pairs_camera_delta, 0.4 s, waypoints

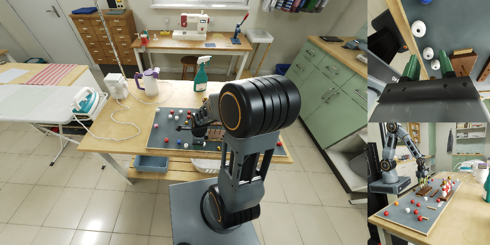R 71 109 710, 0 63 77, 7 -77 63, 44. Base. Camera 672, 0 -63 -77

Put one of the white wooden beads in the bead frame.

position x=-2 y=+17 z=+19 | base forward=+0 left=+0 turn_left=+0.0
